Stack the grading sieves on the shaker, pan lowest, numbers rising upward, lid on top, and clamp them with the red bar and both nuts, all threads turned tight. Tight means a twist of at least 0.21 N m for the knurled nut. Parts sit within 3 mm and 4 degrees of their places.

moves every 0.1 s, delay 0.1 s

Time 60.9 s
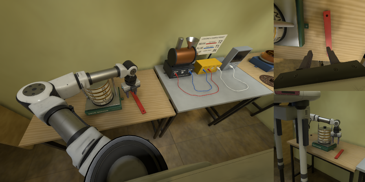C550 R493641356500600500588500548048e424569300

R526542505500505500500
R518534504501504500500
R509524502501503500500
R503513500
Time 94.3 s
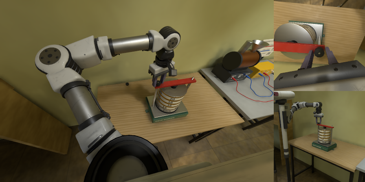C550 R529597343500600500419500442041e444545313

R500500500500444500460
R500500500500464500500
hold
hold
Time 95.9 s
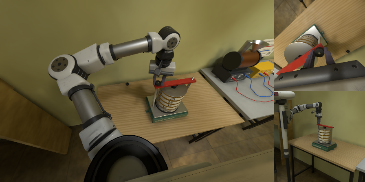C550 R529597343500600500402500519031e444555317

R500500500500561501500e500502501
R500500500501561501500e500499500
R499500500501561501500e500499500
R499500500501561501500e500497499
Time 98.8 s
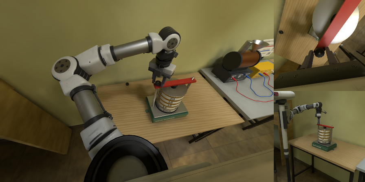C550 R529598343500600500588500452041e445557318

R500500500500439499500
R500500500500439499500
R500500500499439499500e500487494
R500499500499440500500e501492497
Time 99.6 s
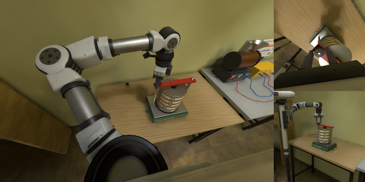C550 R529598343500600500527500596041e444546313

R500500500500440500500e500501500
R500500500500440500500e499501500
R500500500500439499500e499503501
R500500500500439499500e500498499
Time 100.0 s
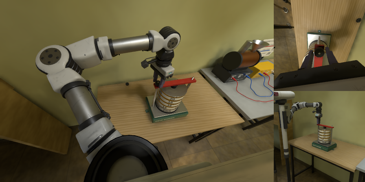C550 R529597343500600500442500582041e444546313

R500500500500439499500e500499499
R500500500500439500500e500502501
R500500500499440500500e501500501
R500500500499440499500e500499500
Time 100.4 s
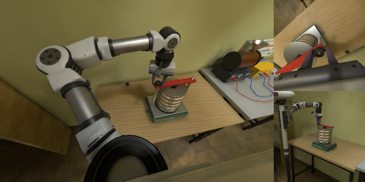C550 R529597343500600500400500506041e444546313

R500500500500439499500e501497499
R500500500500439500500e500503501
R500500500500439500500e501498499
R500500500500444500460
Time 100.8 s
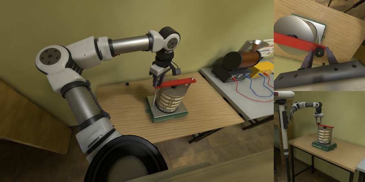C550 R529597343500600500433500426041e444546313

R500500500500464500500
hold
hold
hold
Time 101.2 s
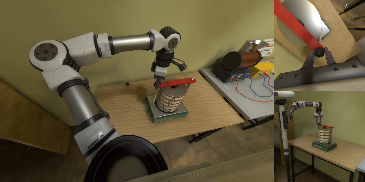C550 R529597343500600500470500405031e445541312

R500500500500500500500
R500500500500504500500
R500500500500525500500
R500500500500547500500e498522510
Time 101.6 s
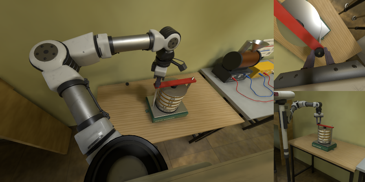C550 R529597343500600500464500407030e445542312

R500500500500558500500
R500500500500561501500
R500500500500561501500
R500500501500561500500e500513505
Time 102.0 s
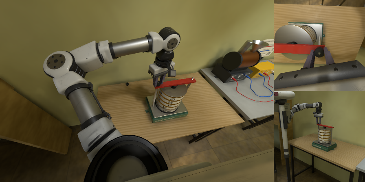C550 R529598343500600500406500465030e444551316

R500500501500561500500e500506502
R500500501501560501500e501505502
R500500501501560501500e499501500
R500500501501561501500e500499500
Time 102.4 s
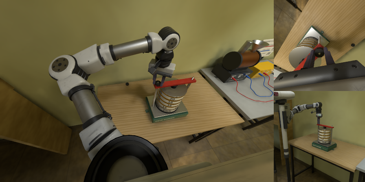C550 R529597343500600500414500551030e444555317

R500500501501561501500e500496499
R500500501501561501500e501498500
R500500501501561501500e500496499
R500500501501561501500
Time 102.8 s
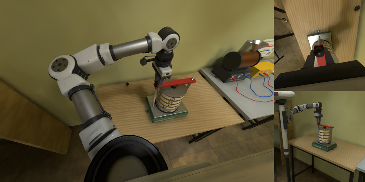C550 R529598343501600499486501599030e444555317

R500500501501561501500e500499500
R500500501501561500500e501499500
R500500500502561500500e499494497
R500500500502561500500
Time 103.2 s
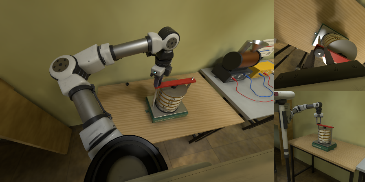C550 R529598343500600499569501572030e444556318

R500500500501561500500e499499499
R500500500501561500500e500500500
R500500500501561500500e499496498
R500500500501561500500e498501499
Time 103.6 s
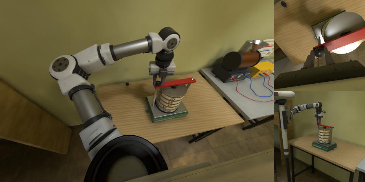C550 R529598343500600500600500491030e444556318

R500500500501560500500
R500500500500556500500
R500500500500536500500
R500500500500514500500
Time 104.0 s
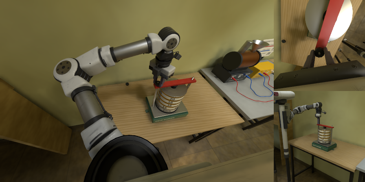C550 R529598343500600500561500421030e445559319

hold
hold
R500500500500500500510
hold
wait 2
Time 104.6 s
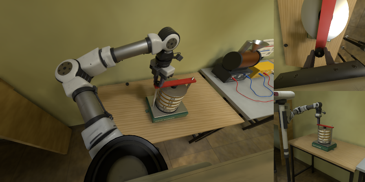C550 R529598343500600500557500418030e445560319

R500500500500496500500
R500500500500477500500
R500500500500456500500
R499500500500446500500
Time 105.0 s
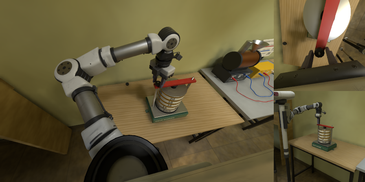C550 R529598343500600500567500426040e445559319

R500500500500444500500
R500500500500444499500e500477491
R500499500500444499500
R499500500499444499500
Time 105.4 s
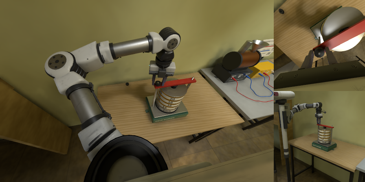C550 R529598343500600500600500498040e444550315

R500500500499444499500e500494497
R500500500500444500500e500499500
R500500500500444500500e500504502
R500500500500444500500e500499500
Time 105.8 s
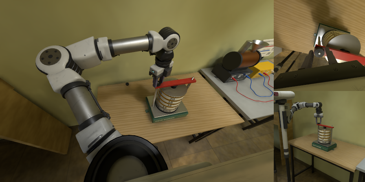C550 R529598343500600500569500572040e444546313

R500500500500444499500e500501500
R500500500500443499500e500499499
R500500500500443499500e501502501
R500500500500444500500e500499500
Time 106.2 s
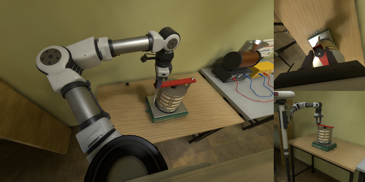C550 R529598343500600500493500600040e444546313

R500500500499444499500e501501501
R500500500500444499500e501495498
R500500500500444500500e499499499
R500500499500444500500e500501500
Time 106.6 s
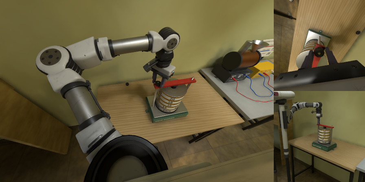C550 R529598343500600500429500570040e444546313

R500500500500444499500e500505502
R500500500500444499500e500500500
R500500500499447500460e501502502
R500500500499466500500
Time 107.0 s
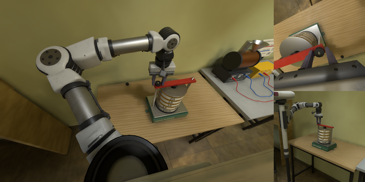C550 R529598343500600500401500485040e444546313

hold
hold
hold
hold
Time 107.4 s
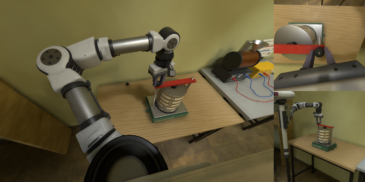C550 R529598343500600500410500456030e444546314

R500500500501504500500
R500500500501524500500e500512505
R500500500500545500500
R500500500501555500500
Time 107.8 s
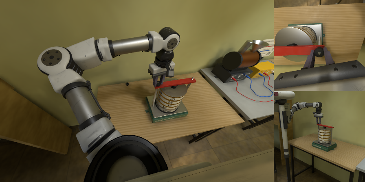C550 R529598343500600500405500470029e444548314

R500500500501558500500
R500500500501558501500e499506502
R500500500501558500500
R500500500501558500500e500498499
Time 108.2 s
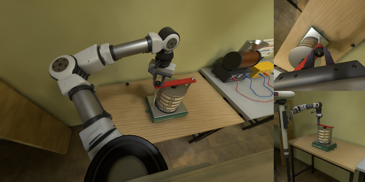C550 R529598343500600499413501550029e444555317

R500500500501558500500e500498499
R499500500501558500500e499499499
R499500500502558500500e499500499
R500500500502558500500e500503501
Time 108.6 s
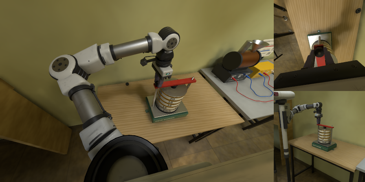C550 R529598343500600499481501598029e444555317

R500500501502558500500e499499499
R500500501502558500500e499500499
R499500501502558500500e498496497
R500500501502558500500
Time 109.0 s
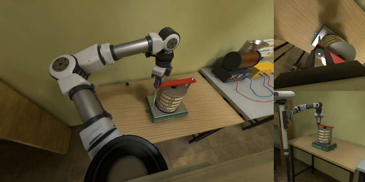C550 R529598343500600499561501579029e445556318

R500500501502557500500e498497498
R500500501501551499500e497497497
R500500501501545499500
R500500501501542499500e498499498
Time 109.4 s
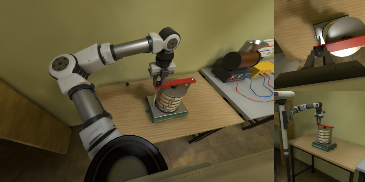C550 R529598343499600499600501510029e445555317

R500500501501539499500
R500500501501525499500e498499498
hold
hold
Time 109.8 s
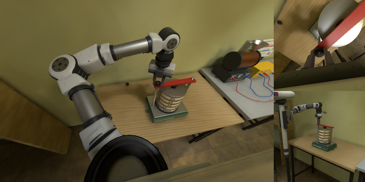C550 R529598343500600500592500462029e444555317

hold
R500500501501503500518
hold
hold
hold
